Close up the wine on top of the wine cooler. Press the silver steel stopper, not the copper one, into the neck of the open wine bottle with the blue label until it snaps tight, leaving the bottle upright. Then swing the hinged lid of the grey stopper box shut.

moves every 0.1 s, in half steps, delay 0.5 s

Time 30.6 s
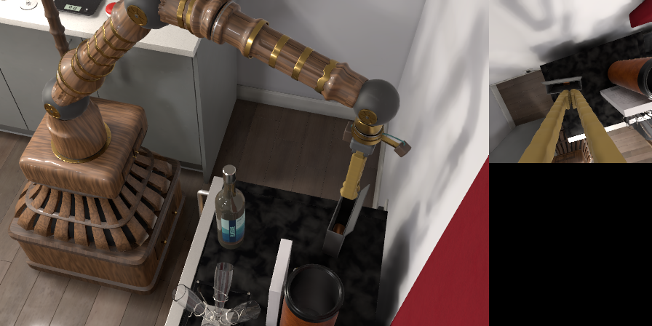C554 R576810452499600500459500409000

R508534499
R502514500
hold
hold
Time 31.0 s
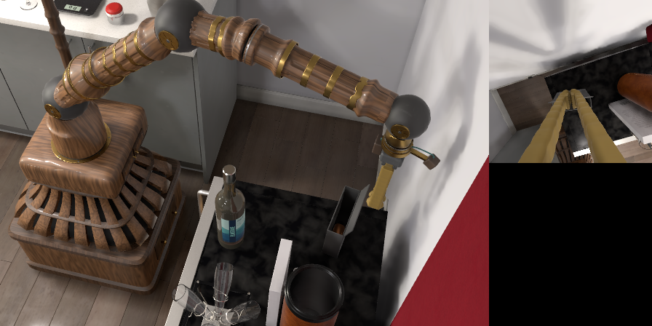C554 R592822452499600500459500409000

R498500500
hold
R498508500
R498524500
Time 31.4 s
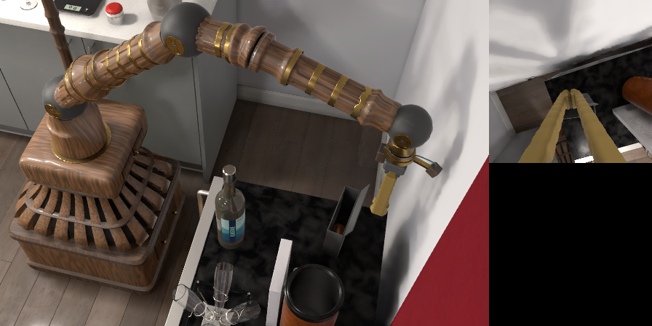C554 R593826452500600500459500409000

R494536501
R490540502
R483530505
R475516510
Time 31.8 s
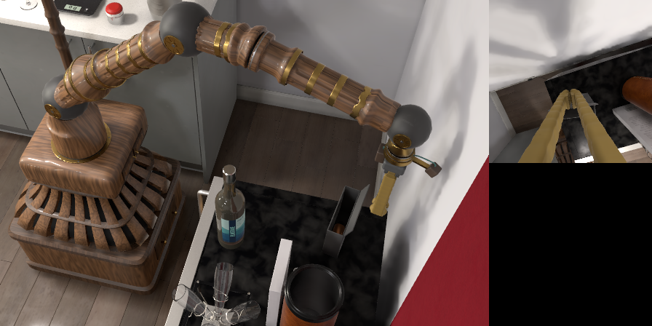C554 R593827452500600500459500409000

R474502512
R472498513
R472496513
R474498512
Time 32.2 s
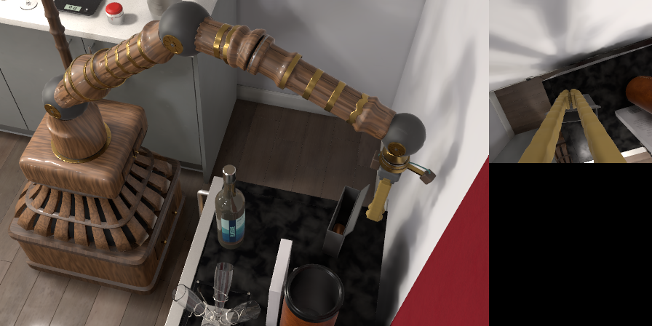C554 R590835452500600500459500409000

R474498512
R472496513
R474500512
R476506512
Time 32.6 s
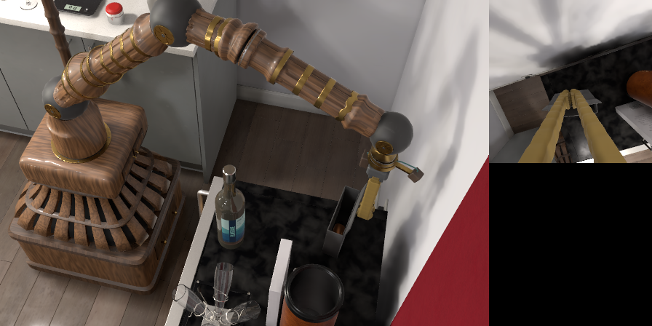C554 R584835455500600500459500409000

R477510510
R481512507
R483516507
R489516506
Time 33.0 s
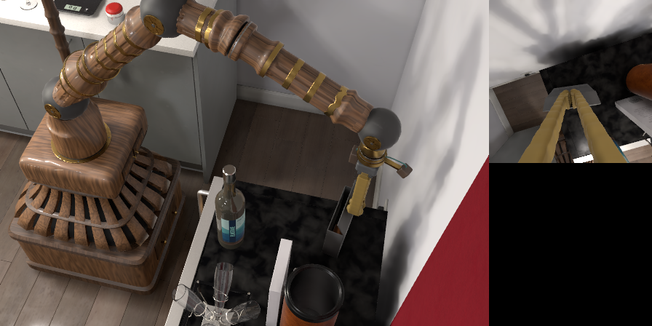C554 R578835458500600500459500409000

R494516503
R498514502
R498510502
hold
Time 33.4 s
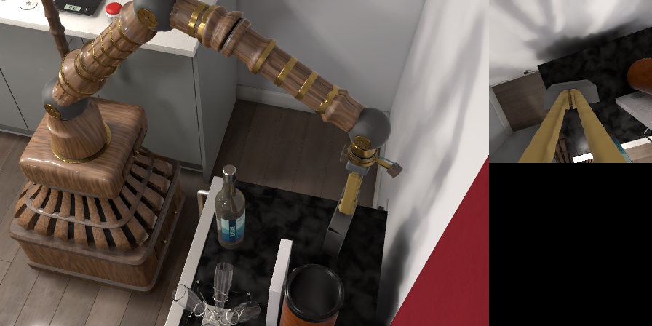C554 R574838459500600500459500409000

hold
R498486500500500500540
R498468500500500500540
R500444500500500500540
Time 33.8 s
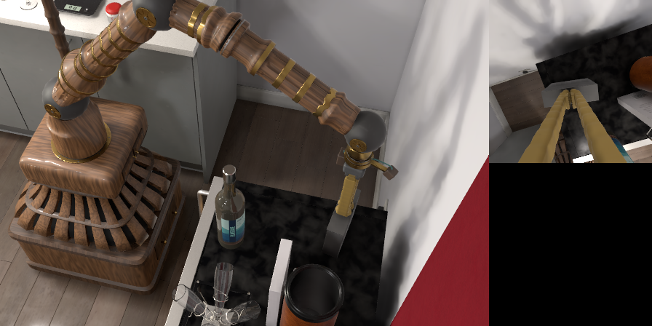C554 R573841460500600500459500409000

R502426500500500500540
R500412500500500500540
R500410500500500500540
R500416500500500500540
R498426500500500502540
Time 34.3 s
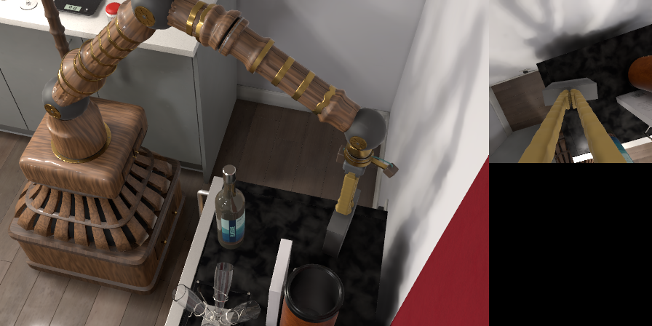C554 R573837460500600500459500409002

R498446500500500502540
R500466500
R500484500
hold
